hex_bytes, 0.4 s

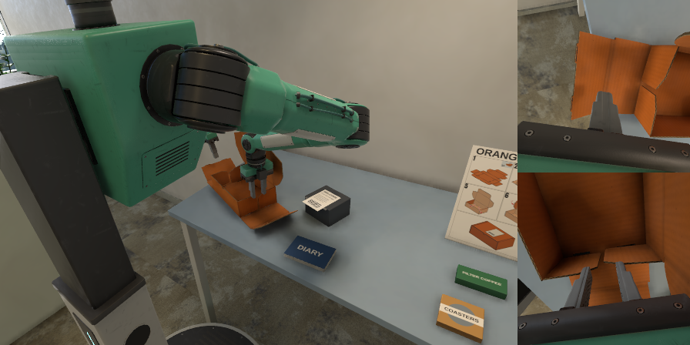R -54 629 969, -3 100 0, 86 3 50, 34. L -247 606 1269, 20 98 -7, 49 -16 -86, 0. Base. Camera 712, -4 49 87, 100 8 0

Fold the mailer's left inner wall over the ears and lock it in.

800800800800800800AD27E546FA126D189A7F8FF5800800800
